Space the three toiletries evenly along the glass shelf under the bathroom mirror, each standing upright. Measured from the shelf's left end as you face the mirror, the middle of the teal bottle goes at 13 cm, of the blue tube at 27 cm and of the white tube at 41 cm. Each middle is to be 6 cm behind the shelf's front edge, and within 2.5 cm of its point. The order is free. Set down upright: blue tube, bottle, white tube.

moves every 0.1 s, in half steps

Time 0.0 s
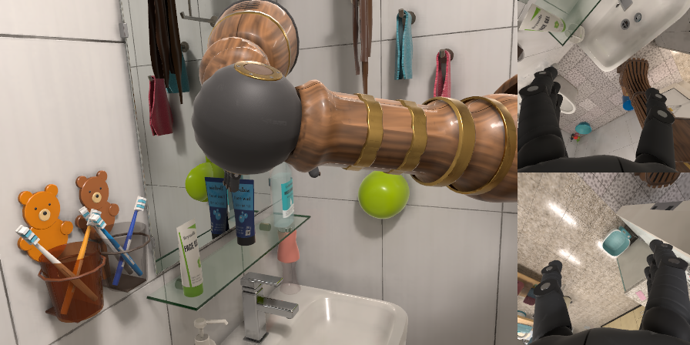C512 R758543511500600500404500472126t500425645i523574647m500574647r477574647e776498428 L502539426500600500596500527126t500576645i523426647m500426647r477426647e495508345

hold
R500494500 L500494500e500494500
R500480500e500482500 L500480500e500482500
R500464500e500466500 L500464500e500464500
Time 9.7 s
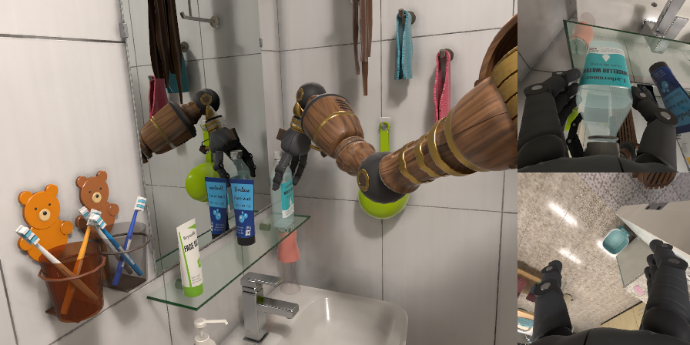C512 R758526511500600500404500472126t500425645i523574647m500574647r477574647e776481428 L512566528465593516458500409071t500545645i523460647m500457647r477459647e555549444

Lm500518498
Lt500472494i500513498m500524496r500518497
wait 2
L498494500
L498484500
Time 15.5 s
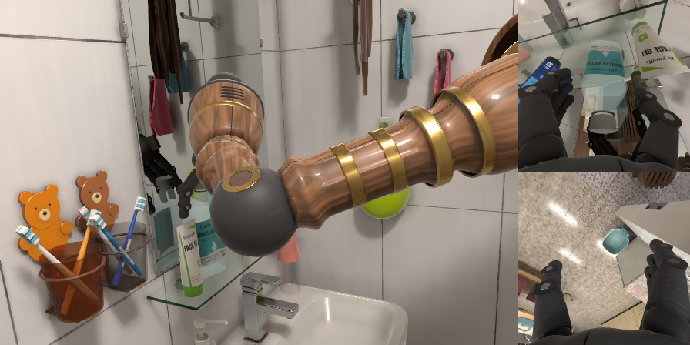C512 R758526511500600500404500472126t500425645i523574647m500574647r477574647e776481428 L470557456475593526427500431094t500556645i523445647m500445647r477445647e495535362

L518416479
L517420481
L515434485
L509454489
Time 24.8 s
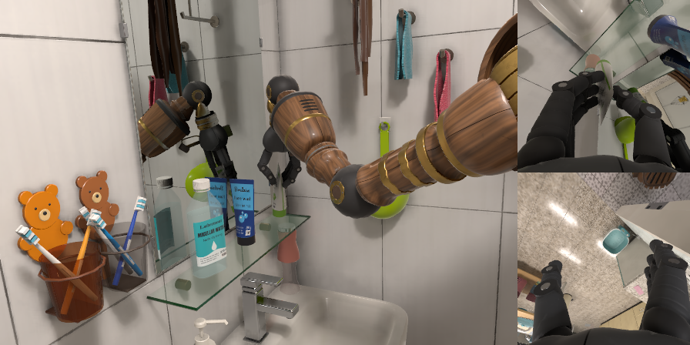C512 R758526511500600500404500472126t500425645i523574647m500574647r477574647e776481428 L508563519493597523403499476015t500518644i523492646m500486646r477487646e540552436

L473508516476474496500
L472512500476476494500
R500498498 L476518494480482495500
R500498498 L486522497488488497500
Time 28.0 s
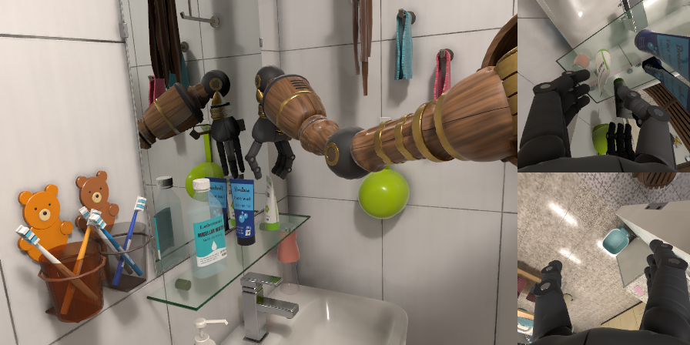C512 R758526511500600500404500472126t500425645i523574647m500574647r477574647e776481428 L502558521491599512411497454042t500531645i523471646m500471646r477471647e540536444

L492480505527480514500
L492488497533476516500
L496486476531474518500
L499478454527474518500
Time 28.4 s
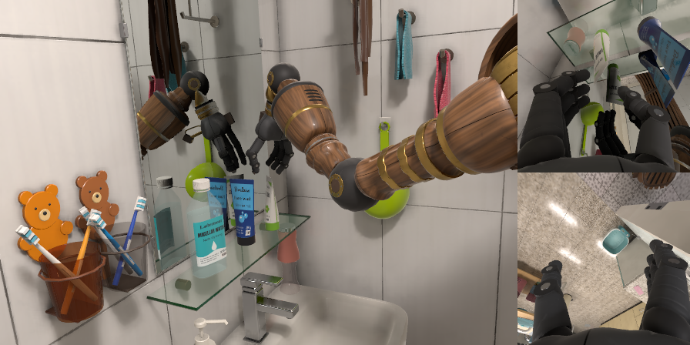C512 R758526511500600500404500472126t500425645i523574647m500574647r477574647e776481428 L500554518474592531421498438042t500531645i523471646m500471646r477471647e540549437

L505474436527476520500
L505472426526474522500
L504472418524472524500
L505476412522472524500
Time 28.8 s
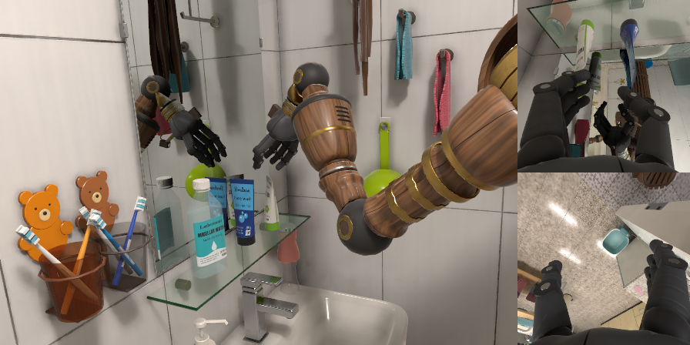C512 R758526511500600500404500472126t500425645i523574647m500574647r477574647e776481428 L501547502452578541436500423042t500531645i523471646m500471646r477471647e541565425

L504484422518474521500
L501490438511480517500
L499496458505486510500
L500498474504490506500
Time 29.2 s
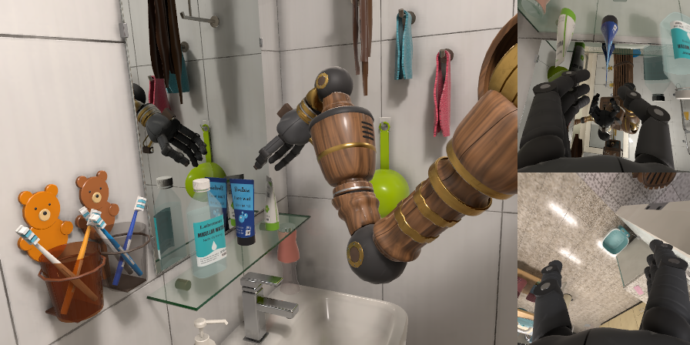C512 R758526511500600500404500472126t500425645i523574647m500574647r477574647e776481428 L501545489439568540447501416042t500531645i523471646m500471646r477471647e543574416

L501498488
hold
R500498498 L500498498
R502498496
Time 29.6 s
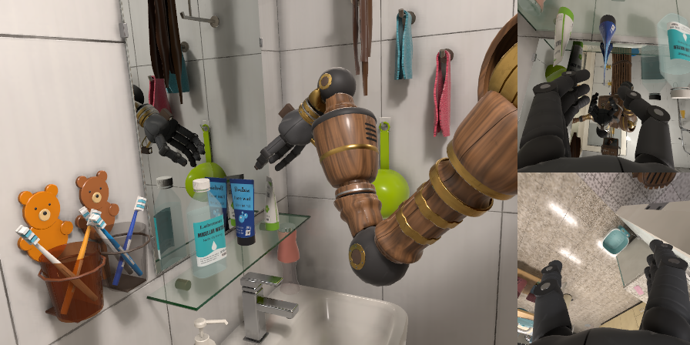C512 R758526511500600500404500473126t500425645i523574647m500574647r477574647e776481428 L502545488438568539447501415042t500531645i523471646m500471646r477471647e544575416

R500500500 L498500498t500497500i500503500m500502500r500503500
L494508504t500496500i500505500m500504500r500505500
L487518509t500496500
R498498500 L477534514498500498500t500499500i500499500m500500501r500500501
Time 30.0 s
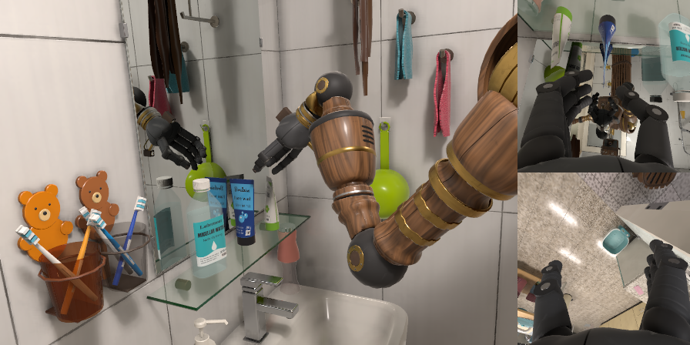C512 R758526511500600500404500472126t500425645i523574647m500574647r477574647e776480428 L500547489438568539448501415036t500528645i523475646m500474646r477475647e543575415

L467548518t500496499i500501500m500501500r500502500
L460558521498500498500t500498500m500502500r500501500
L460564525498500496500t500497500i500502500m500502500r500503499
L464556523498500496500t500493498i500504499m500504499r500505498
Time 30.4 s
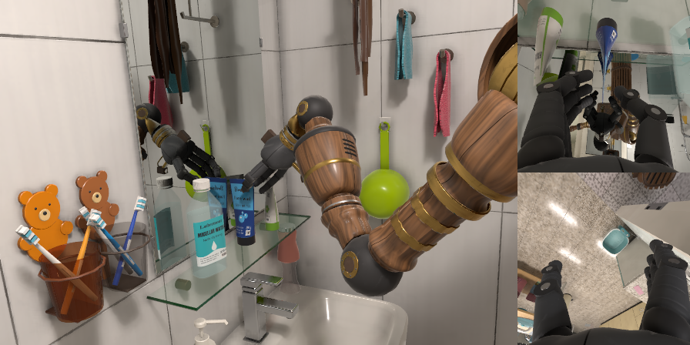C512 R758526511500600500404500472126t500425645i523574647m500574647r477574647e776481428 L492559494439570537448500415033t500525644i523476646m500475646r477476647e540576410

L471546518t500499500i500501500m500501500r500501500
L481530513t500501500
L490516505500500500500r500498501
L496506502t500502501
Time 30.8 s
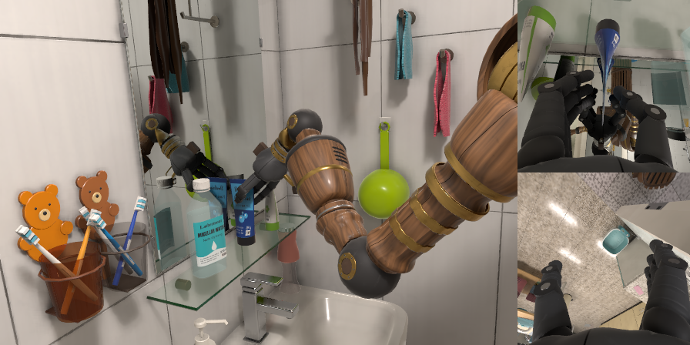C512 R758526511500600500404500472126t500425645i523574647m500574647r477574647e776481428 L487567497440571537448500414030t500524644i523477646m500476646r477477647e538576408

hold
Lt500501501
hold
Lt500497500i500503500m500503500r500503500
Lt500495500i500504500m500504500r500505500
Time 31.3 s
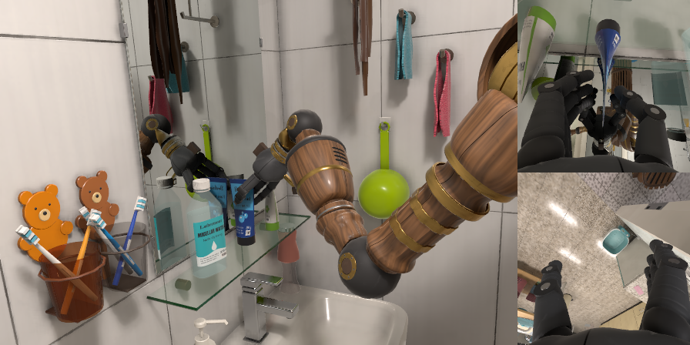C512 R758526511500600500404500473126t500425645i523574647m500574647r477574647e776481428 L487567498440571537448500415031t500525645i523477646m500476646r477477647e538576409

Lt500495500i500504500m500504500
Lt500495500i500504500m500504500r500505500
L498498498t500495500i500504500m500504500r500505500
L500500502t500495500i500504500m500504500r500505500
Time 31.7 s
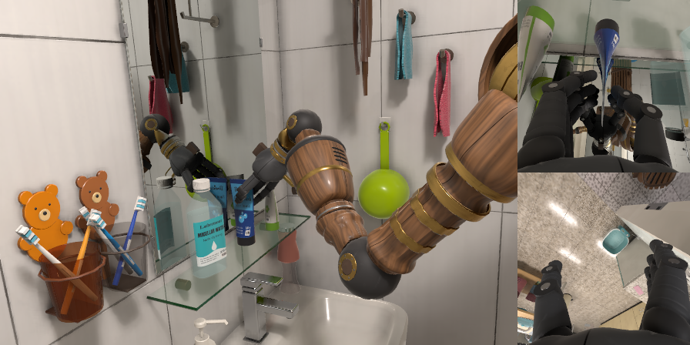C512 R758526511500600500404500472126t500425645i523574647m500574647r477574647e776481428 L487567497440571537448500414020t500519645i523482646m500481646r477483647e538576408

Lt500495500i500504500m500504500r500505500
Lt500495500i500504500m500504500r500505500
Lt500500499i500499500m500504500r500502500
Li500499500m500505500r500500499
